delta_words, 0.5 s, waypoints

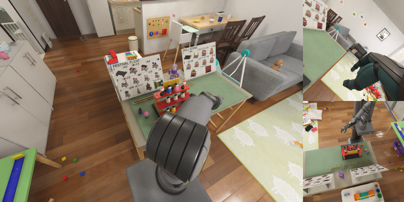R 338 481 392, 24 95 19, 85 -30 43, 17, tips 13 19 105, 13 60 105, 5 36 62. Base. Camera 728, 0 74 67, 100 0 0

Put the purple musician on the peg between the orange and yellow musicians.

R left 71 down 23 away 29 tipnear 2 ccw 31 tipleft 9 open 1t500500500i500500500m500500500 B500500500
